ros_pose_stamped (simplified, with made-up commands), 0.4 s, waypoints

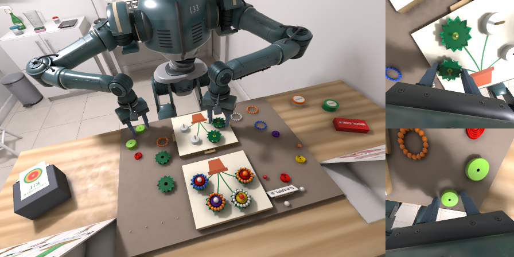R 316 -244 33, 0 0 -100, 42 -91 0, 52. L 400 68 54, 0 0 -100, -59 -81 0, 56. Base. Camera 875 -102 568, -67 9 -74, 23 97 -9
right_pose: {position: {x: 0.3162, y: -0.2444, z: 0.0328}, orientation: {x: 0.977, y: 0.214, z: -0.003, w: 0.001}}
right_gripper: {position: 0.0517}
left_pose: {position: {x: 0.4005, y: 0.0678, z: 0.0540}, orientation: {x: 0.950, y: -0.311, z: 0.000, w: 0.002}}
left_gripper: {position: 0.0558}
base: {forward: 0.0000, left: 0.0000, turn_left: 0.000}

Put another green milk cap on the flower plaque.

right_gripper: {position: 0.0297}
left_pose: {position: {x: 0.4005, y: 0.0679, z: 0.0536}, orientation: {x: 0.952, y: -0.307, z: 0.000, w: 0.002}}
left_gripper: {position: 0.0648}
base: {forward: -0.0001, left: 0.0001, turn_left: 0.000}
